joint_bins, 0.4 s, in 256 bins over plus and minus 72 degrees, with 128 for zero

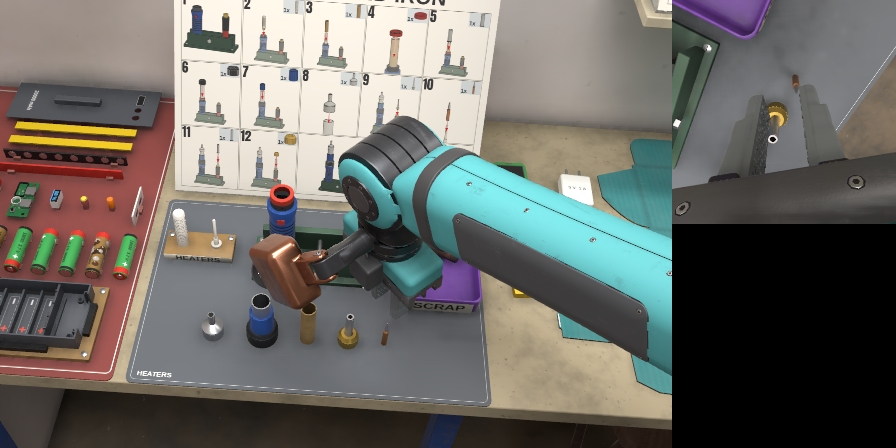R joints -2 -1 111 -6 70 -86, 627 -5 85, 0 -10 -99, -100 0 0, 24. Camera 291 373 814, 49 -42 -77, -60 -80 5

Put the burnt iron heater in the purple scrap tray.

124 135 109 111 150 153 55
